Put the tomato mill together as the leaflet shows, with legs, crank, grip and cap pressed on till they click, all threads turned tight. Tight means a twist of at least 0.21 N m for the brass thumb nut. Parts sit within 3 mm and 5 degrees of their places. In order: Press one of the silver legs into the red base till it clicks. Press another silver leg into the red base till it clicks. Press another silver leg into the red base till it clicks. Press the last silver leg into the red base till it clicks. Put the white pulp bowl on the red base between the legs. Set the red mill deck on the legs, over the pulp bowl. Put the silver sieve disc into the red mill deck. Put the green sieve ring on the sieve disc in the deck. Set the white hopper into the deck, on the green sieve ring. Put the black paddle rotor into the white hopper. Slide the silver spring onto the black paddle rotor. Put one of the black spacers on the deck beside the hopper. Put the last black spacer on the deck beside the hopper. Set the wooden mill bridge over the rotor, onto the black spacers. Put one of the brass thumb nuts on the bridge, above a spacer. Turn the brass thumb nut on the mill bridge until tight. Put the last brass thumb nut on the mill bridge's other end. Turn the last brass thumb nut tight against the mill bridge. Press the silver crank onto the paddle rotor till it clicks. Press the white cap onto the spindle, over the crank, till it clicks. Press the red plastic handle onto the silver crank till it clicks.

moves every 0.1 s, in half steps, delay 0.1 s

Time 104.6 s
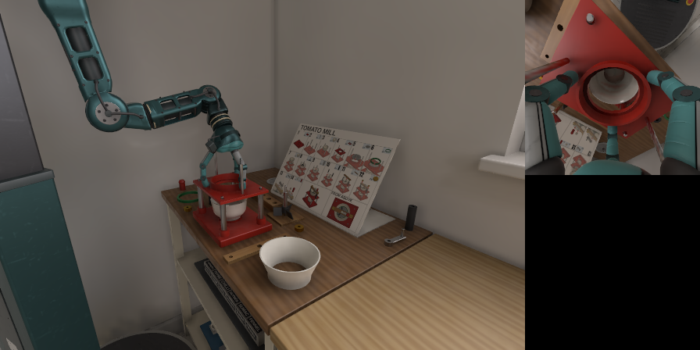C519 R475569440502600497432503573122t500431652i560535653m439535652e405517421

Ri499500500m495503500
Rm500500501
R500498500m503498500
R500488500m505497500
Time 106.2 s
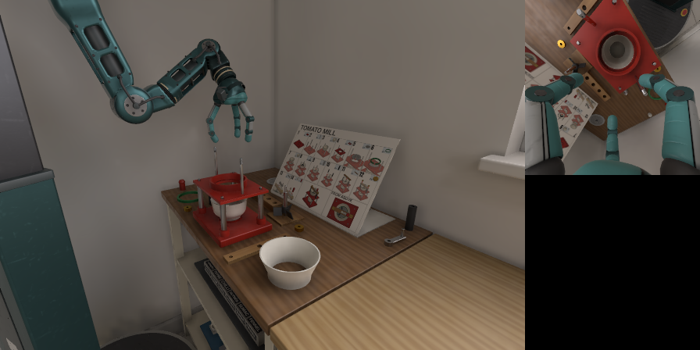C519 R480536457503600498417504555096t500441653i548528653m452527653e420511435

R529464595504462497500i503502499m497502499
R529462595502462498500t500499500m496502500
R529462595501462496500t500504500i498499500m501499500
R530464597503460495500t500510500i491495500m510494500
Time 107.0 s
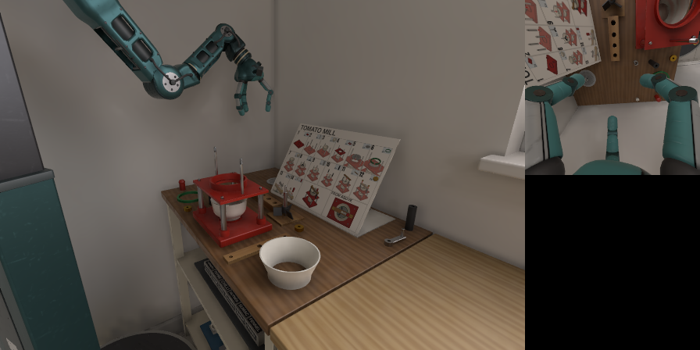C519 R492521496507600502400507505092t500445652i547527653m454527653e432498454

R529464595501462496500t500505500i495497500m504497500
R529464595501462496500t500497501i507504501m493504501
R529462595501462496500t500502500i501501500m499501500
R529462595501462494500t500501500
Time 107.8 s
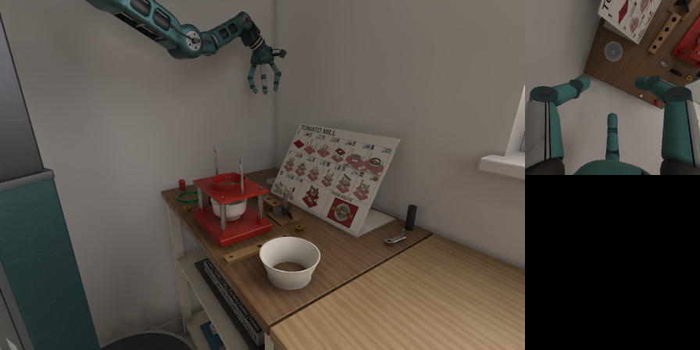C519 R505506536510599506414512451074t500454652i539523652m461523652e444469475

R513486535502486498500t500506501i497498501m503498501
R506494515502494498500t500507502i497498502m503498502
Rt500511501i491495501m509495501
R500500500502500500500t500509500
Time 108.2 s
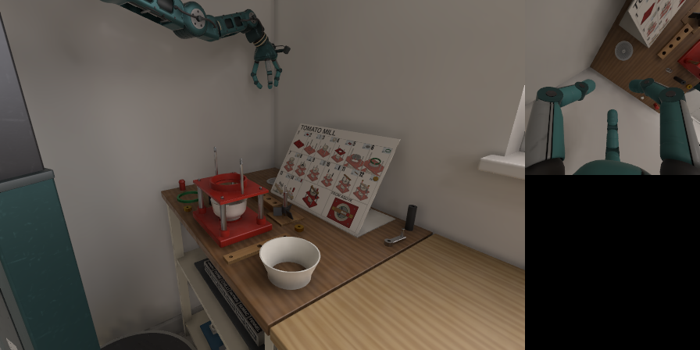C519 R508502545511599507420513441052t500466653i530517652m470517652e446456479

Rt500515494i481489492m519489492
Rt500502500i498499500m502499500
Rt500505499i494496498m506496498
R500504500t500496503i506503504m494503504
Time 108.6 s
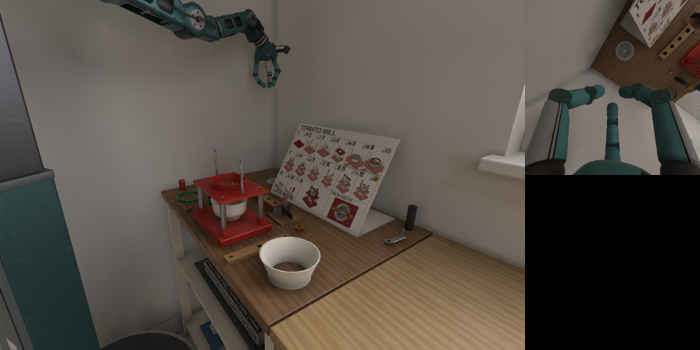C519 R508502545511599508420514441026t500477651i518510650m482510650e446457479

R500510500t500507498i491495497m509495497e500510500
R500518498t500498501i504502502m496502502e500520500
R500524500e500528500
R500530500e500532500
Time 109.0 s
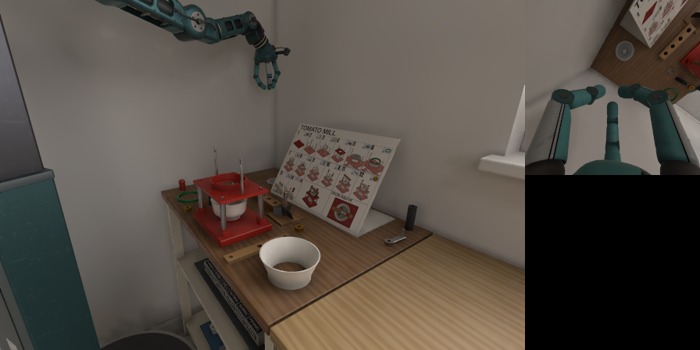C519 R508505545511599508420514441024t500478651i517510651m483510651e446460479

R500538500e500538500
R500544500e500542500
R500552500t500499500e500546500
R500552500e500546500
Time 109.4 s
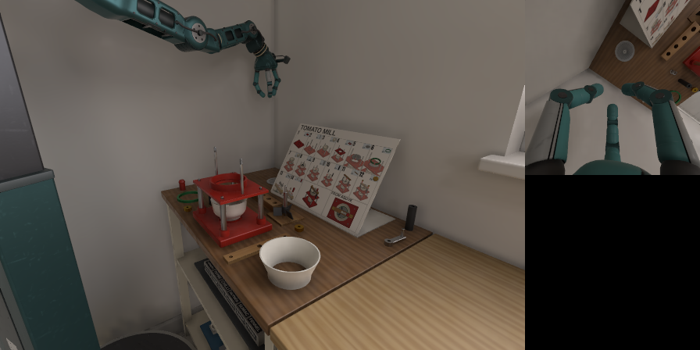C519 R508512545511599508420514441033t500475652i522512653m478512653e446467479

R500550500e500546500
R500546500e500546500
R500542500e500544500
R500542500e500544500
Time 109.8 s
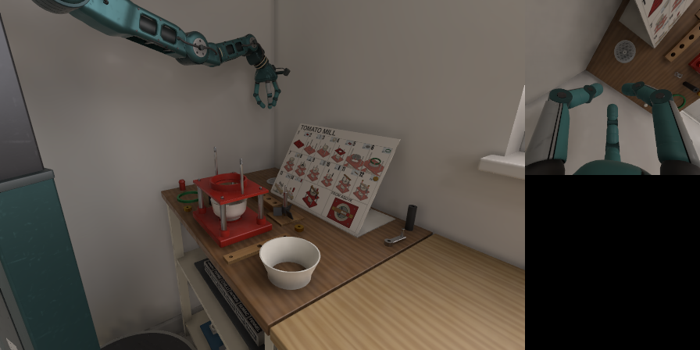C519 R508524545511599508420514441034t500475652i522513653m478512653e446479479

R500546500e500544500
R500544500e500544500
R500542500e500544500
R500542500e500544500
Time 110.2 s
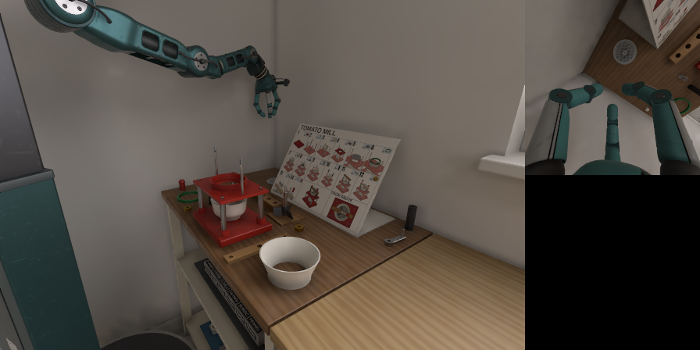C519 R508534545511599508420514441034t500475652i522513653m478512653e446488479

R498542500e500544500
R498540500e500542500
R500540500e500540500
R500544500e500542500
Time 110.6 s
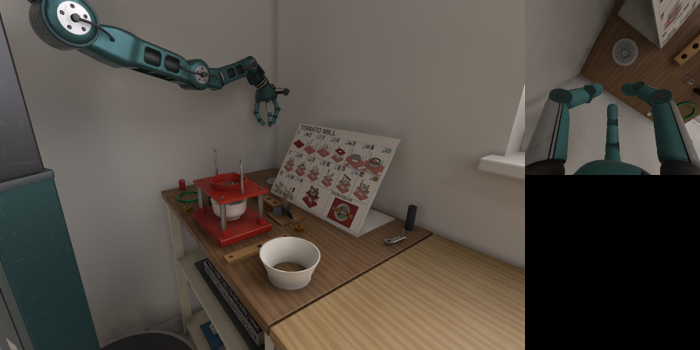C519 R508543545511599508420514441034t500475652i522513653m478512653e446497479

R500542500e500542500
R500540500e500542500
R500542500e500542500
R500542500e500542500
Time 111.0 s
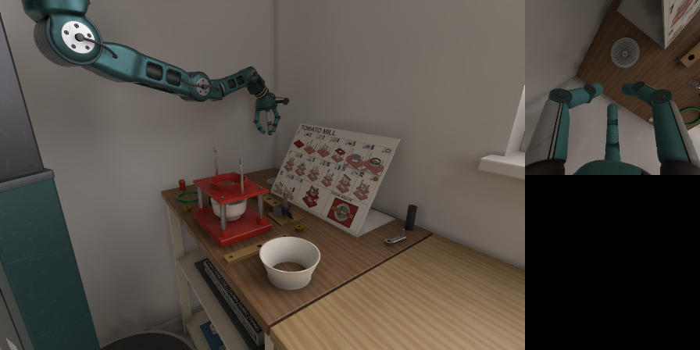C519 R508552545511599508420514441034t500475652i522513653m478512653e446506479

R500542500e500542500
R500542500e500542500
R500540500e500542500
R500542500e500544500
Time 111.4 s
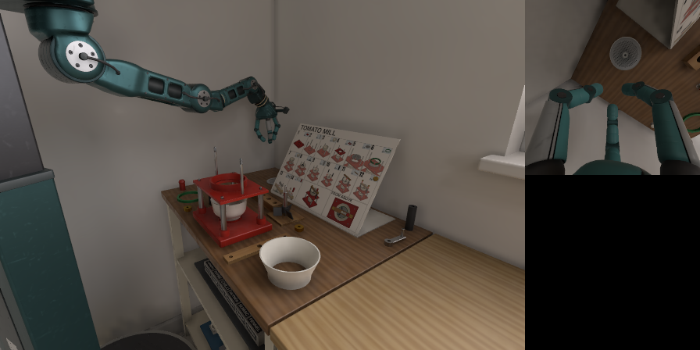C519 R508561545511599508420514441034t500475652i522513653m478512653e446515479

R500546500e500546500
R500546500e500546500
R500544500e500546500
R500544500e500546500
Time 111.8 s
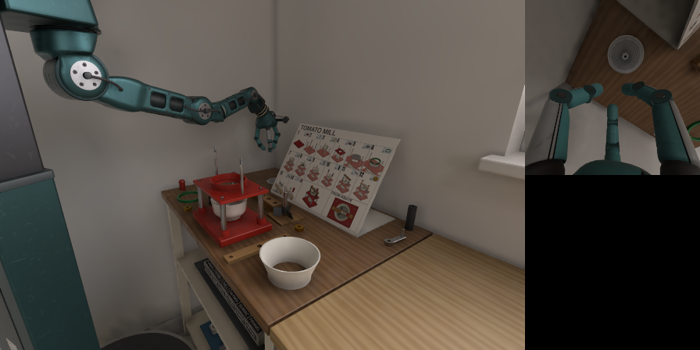C519 R508571545511599508420514441034t500475652i522513653m478512653e446525479

R500544500e500546500
R500548500e500546500
R500546500e500546500
R500546500e500546500
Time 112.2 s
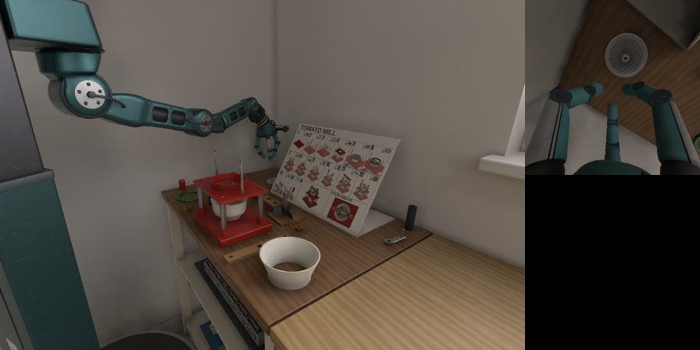C519 R508579545511599508420514441034t500475652i522513653m478512653e446533479

R500542500e500546500
R500540500e500544500
R500532500e500540500
R500524500e500530500
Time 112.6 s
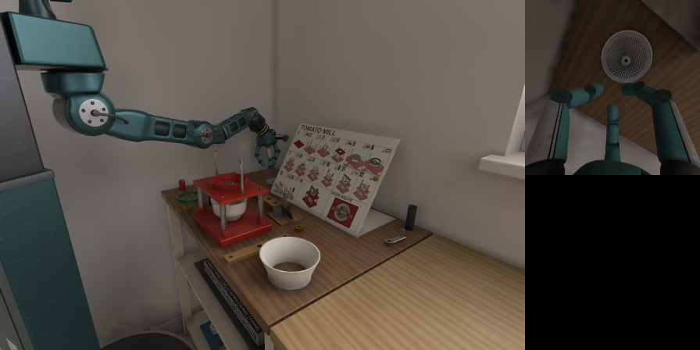C519 R508588545511599508420514441034t500475652i522513653m478512653e446542479

R500516500e500518500
R500510500e500508500
hold
hold
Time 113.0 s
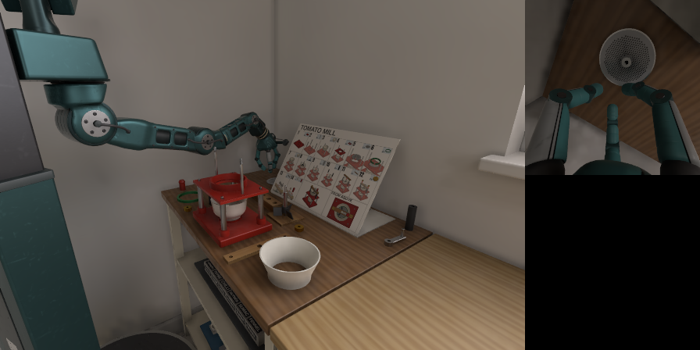C519 R508592545511599508420514441034t500475652i522513653m478512653e446547479

hold
R507500491500502500500
R518498481500504500500
R534494469500508500500
R543492460500510500500
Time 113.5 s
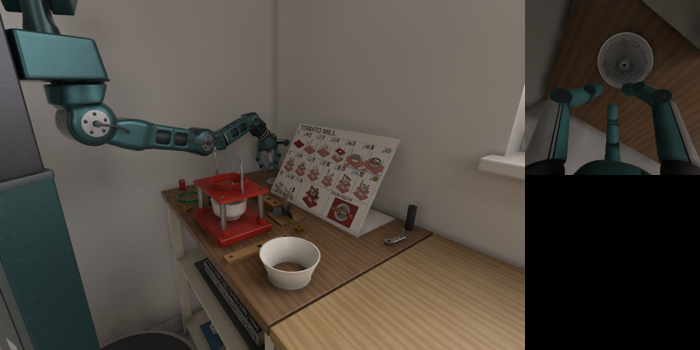C519 R510592542511599508419514443034t500475652i522513653m478513653e448547477

R536500467
R520510481500504500500
hold
R502504500
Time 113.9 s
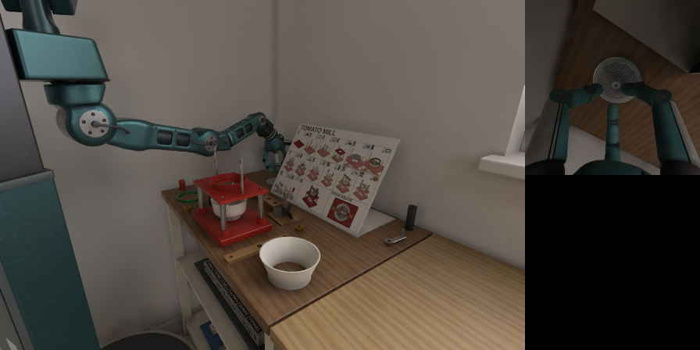C519 R517592537511599508417514446034t500475652i522513653m478513653e451547475

hold
hold
hold
hold
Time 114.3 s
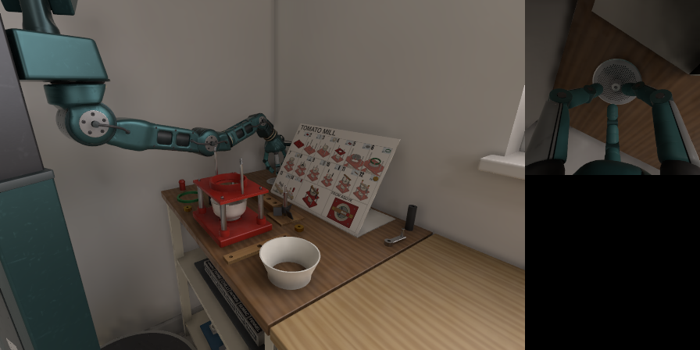C519 R517592536512599507417514447034t500475652i522513653m478513653e451547475

R500508498
R501518496
R501532496
R502542498t500502500i497498500m503498500
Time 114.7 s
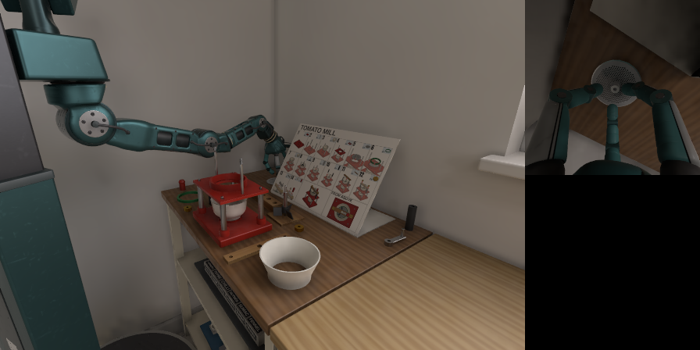C519 R517596536512599507417514447034t500475652i522513653m478513653e451549474

R502538498t500504500i495497500m505497500
R500524500t500504500
R500512500t500504500i495497500m505497500
Rt500504500i495497500m505497500
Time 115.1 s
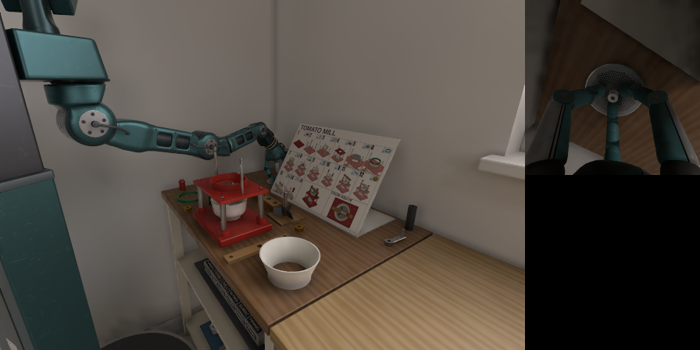C519 R517601536512599508417514447024t500478652i517510652m483510652e451550474

Rt500504500
R500506500t500504500i496497500m504497500
Rt500504500i496498500m501500500
Rt500504500i499500500
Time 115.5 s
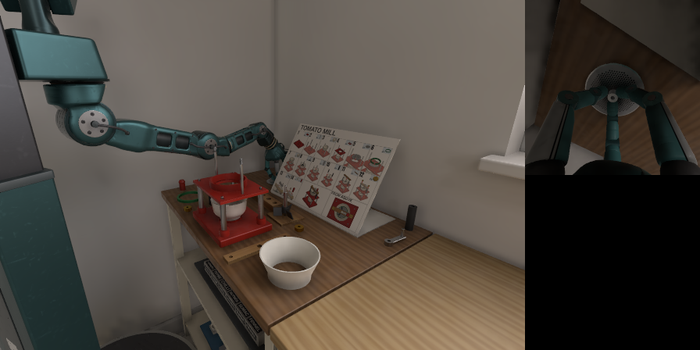C519 R517601536512599508417514447014t500484652i513507653m487508653e451550474

Rt500504500
R500504500t500501500i498499499m502499499
R500498500t500507496i488493494m512493494
R498488502t500515491i479488486m521488487
R489480510500498500500t500520488i473485480m527485481
